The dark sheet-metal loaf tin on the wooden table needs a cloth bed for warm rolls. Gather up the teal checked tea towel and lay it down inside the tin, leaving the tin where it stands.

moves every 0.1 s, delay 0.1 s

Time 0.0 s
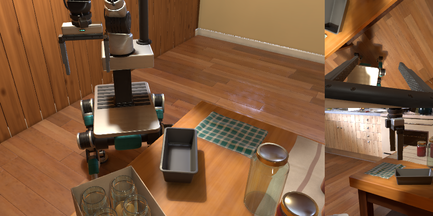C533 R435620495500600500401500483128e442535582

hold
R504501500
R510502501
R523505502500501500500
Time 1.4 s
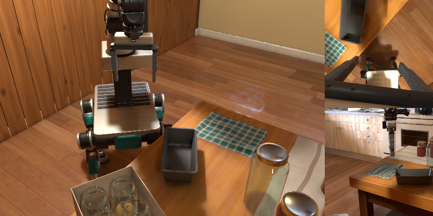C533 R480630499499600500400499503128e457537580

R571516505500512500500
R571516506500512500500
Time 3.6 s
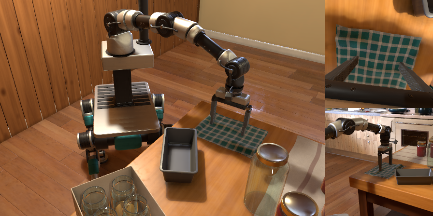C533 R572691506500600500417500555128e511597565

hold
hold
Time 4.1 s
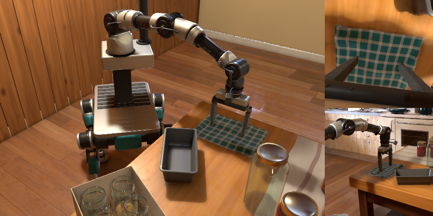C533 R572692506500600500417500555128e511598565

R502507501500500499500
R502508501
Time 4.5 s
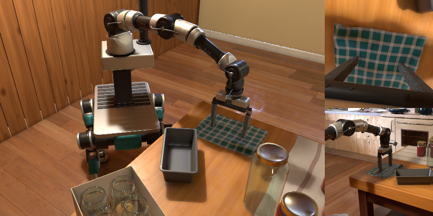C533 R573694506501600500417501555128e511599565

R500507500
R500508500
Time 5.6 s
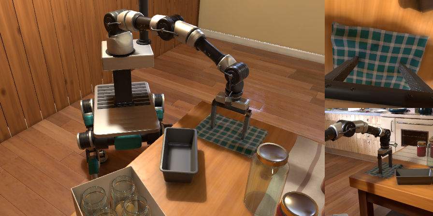C533 R573696507500600500417500555128e511600565

R501502500
hold
R500503500
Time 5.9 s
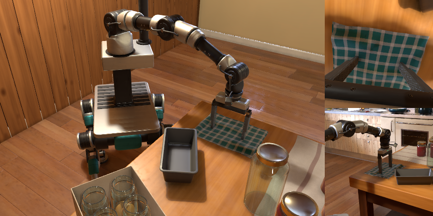C533 R573696506500600500417500555128e511600565

R500503500500500500490
R500503500500500500490
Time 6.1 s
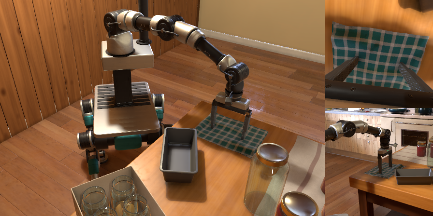C533 R573696506500600500417500555128e511601565

R501503500500500500490
R501504500500500500490
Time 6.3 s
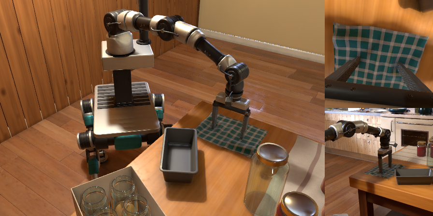C533 R573696506500600500417500555110e511601565

R500504500500500500490
R500503500500500500490
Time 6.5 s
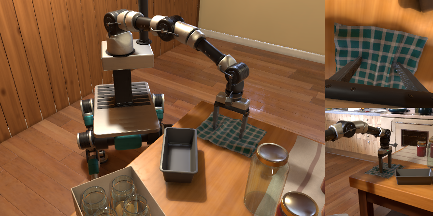C533 R573696506500600500417500555101e511601565

R500503500500500500490
R500504500500500500490
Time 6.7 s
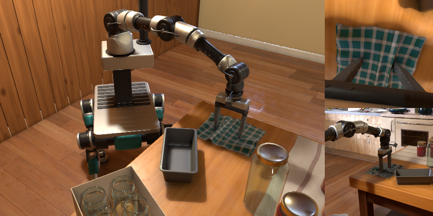C533 R573696506500600500417500555091e511601565

R500504500500500500490
R500504500500500500490
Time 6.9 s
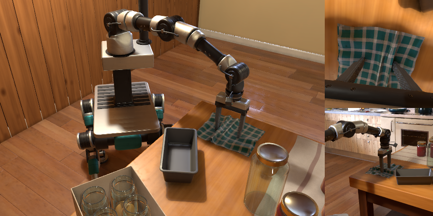C533 R573696506500600500417500555081e511601565

R500503500500500500490
R500504500500500500490
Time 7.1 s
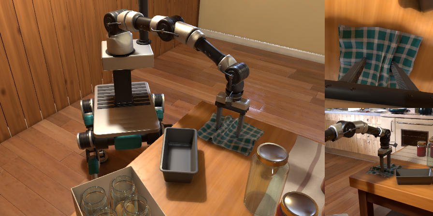C533 R573696506500600500417500555072e511601565

R500504500500500500490
R499504500500500500490
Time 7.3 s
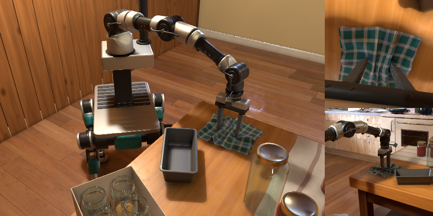C533 R573696506500600500417500555062e511601565

R499503500500500500490
R499504500500500500490
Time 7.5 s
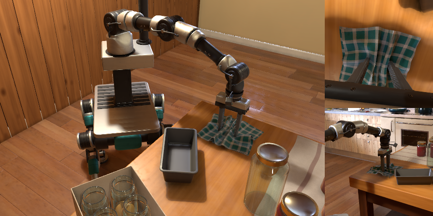C533 R573696506500600500417500555052e511601565

R500504500500500500490
R500503500500500500490
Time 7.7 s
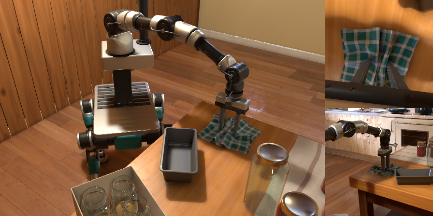C533 R573696506500600500417500555043e511601565

R500503500500500500490
R500504500500500500490
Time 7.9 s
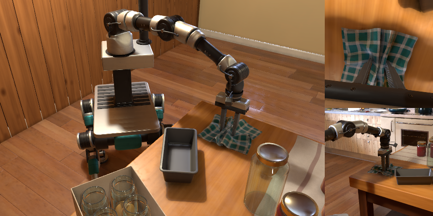C533 R573696506501600500417501555033e511601565

R500504501500500500490
R499504501500500500490
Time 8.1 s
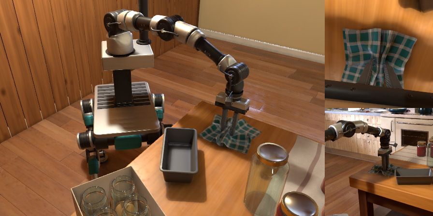C533 R573696506501600500417501555024e511601565

R499504501500500500490
R499504501500500500490
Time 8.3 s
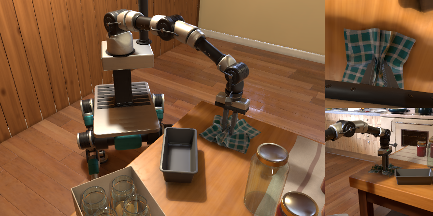C533 R573696506501600500417501555015e511600565

R499504500501500501493
R499504500501500501494
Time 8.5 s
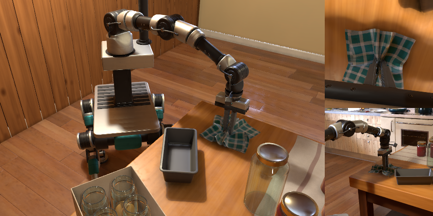C533 R573696506501600499417501555008e511600565

hold
hold
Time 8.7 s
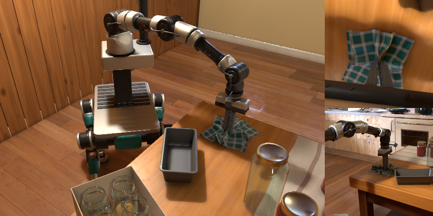C533 R573696506501600500417500555007e511601565

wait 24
R500497500
R499493501
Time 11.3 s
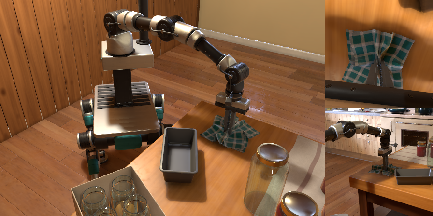C533 R573696506501600500417500555007e511601565

R499482501
R499471501
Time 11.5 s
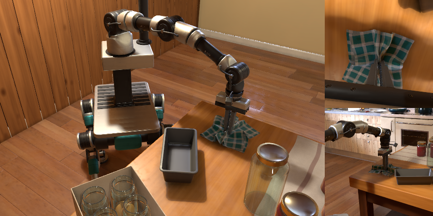C533 R573695506500600500417500555006e511601565

R499457501
R499447501499499500500
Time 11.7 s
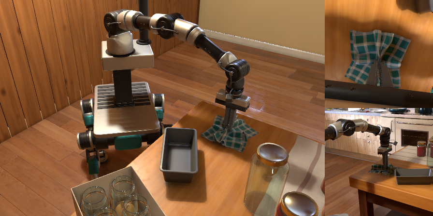C533 R573691507500600500417500555006e511598565

R499438501499497500500
R498434501498494500500
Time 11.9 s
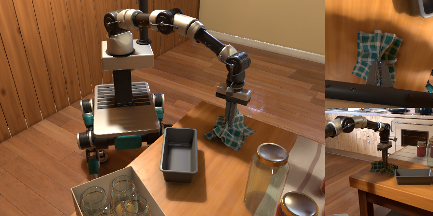C533 R573680507501600500416501555006e510589567

R494433498498491500500
R488434494498489500500
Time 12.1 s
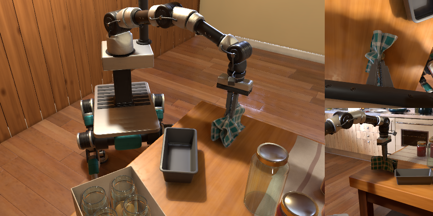C533 R573672507501600499415501553006e509586567

R478441485497488500500
R468449476497487500500
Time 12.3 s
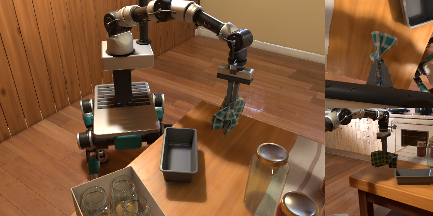C533 R571661506501600497412502548006e507580568

R459463468497487500500
R452476462497488500500
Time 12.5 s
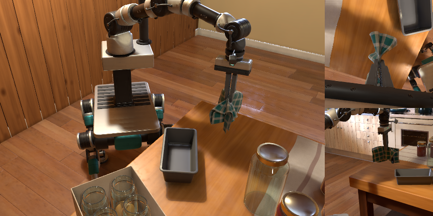C533 R565650502502600495408503539006e502573568

R448488458497488500500
R447495457497488500500
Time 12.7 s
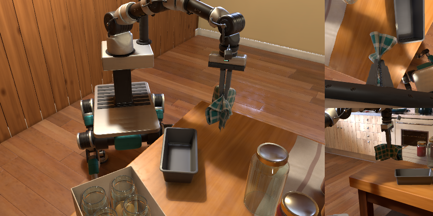C533 R559647497502600494406504534006e499571567

R446498456497488500500
R447500456497488500500
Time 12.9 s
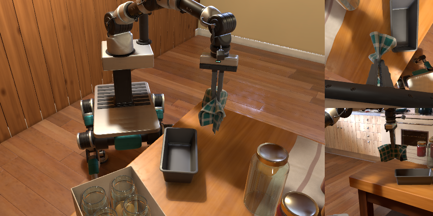C533 R548646488503600492404505526006e492569563

R447500456497488500500
R449500458497489500500
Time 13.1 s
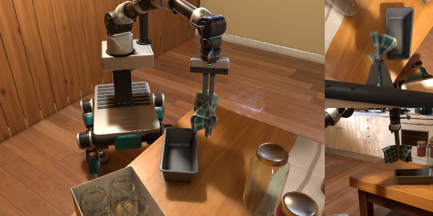C533 R542646482503600491402505521006e490569561

R454502461497491500500
R459504466498493500500
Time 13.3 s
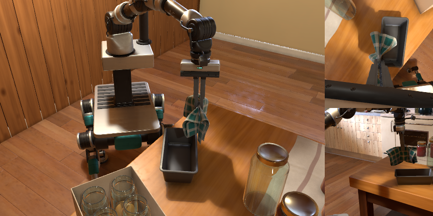C533 R533646475504599490401506514006e485569558

R466506472
R473508478
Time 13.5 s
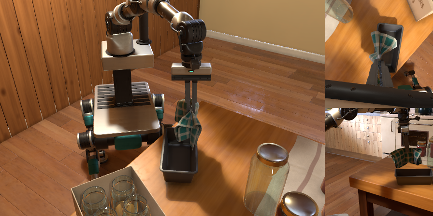C533 R526646469505599489401506509006e482571555

R482510486
R490510492
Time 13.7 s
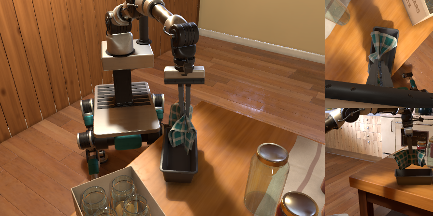C533 R521647465505599489400506508006e479574553

R495507496
hold
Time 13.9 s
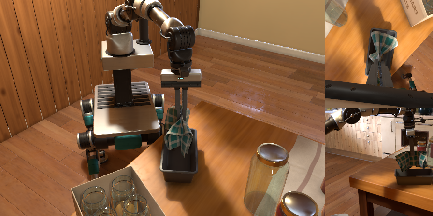C533 R519649463505599489400506508006e479575551

R500501499
hold
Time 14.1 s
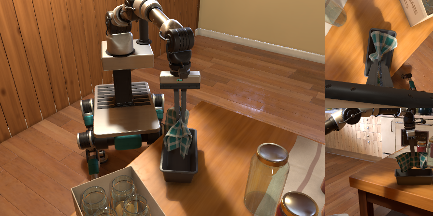C533 R518650463505599489400506508006e478576551

hold
hold
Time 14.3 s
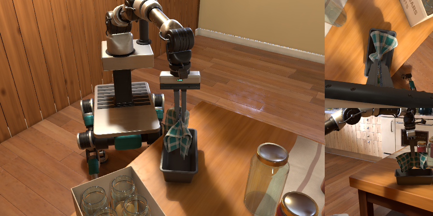C533 R518650463505599488400506508006e478576551

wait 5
R501504500
R503510500
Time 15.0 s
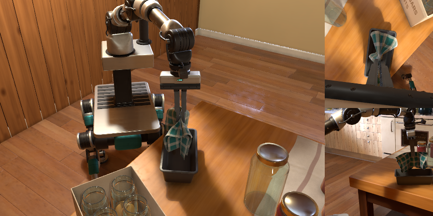C533 R518650463505599488400506508006e479576551

R504521500
R505530500
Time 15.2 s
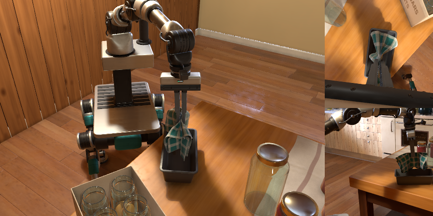C533 R519653463505599488400506508006e479577551

R503537500501500500500
R502541500
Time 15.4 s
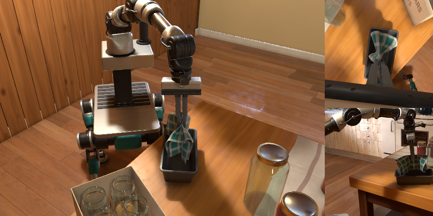C533 R520657463505599488400506508006e479577551

R500542499501500500500
R499544499501500501500
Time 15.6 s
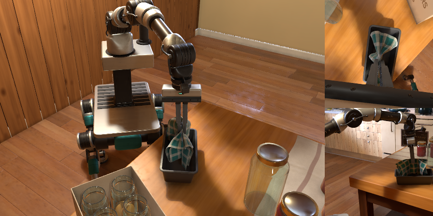C533 R520664463505599489400506508006e480580550

R498544498
R498544499501500501500
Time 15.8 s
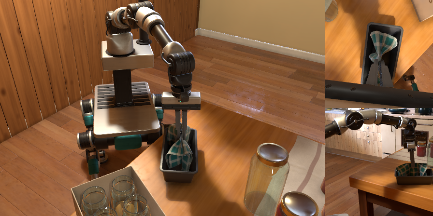C533 R520671463504599490400505508006e480583549

R498541498501500500500
R498538498
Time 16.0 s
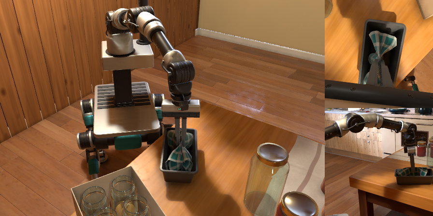C533 R519678462504599491400504508006e481587547

R498533498501500500500
R499527499
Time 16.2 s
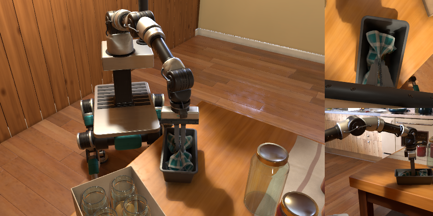C533 R519685462504600491400505508006e481591546

R499519499
R500513499
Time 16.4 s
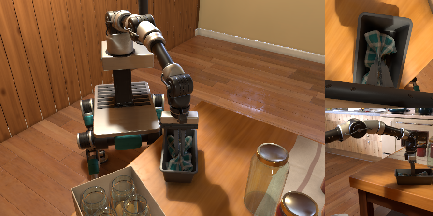C533 R519689462504600492400504508006e481595545

R500508500
hold
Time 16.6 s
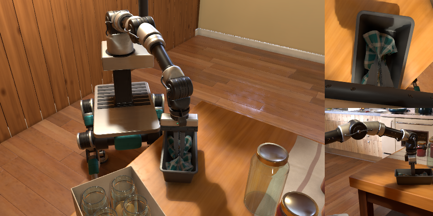C533 R519691462504600492400504508006e481596545

hold
hold
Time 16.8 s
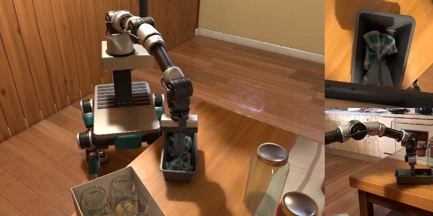C533 R519692462504600492400504508006e481597545

hold
R500500500500500500540
hold
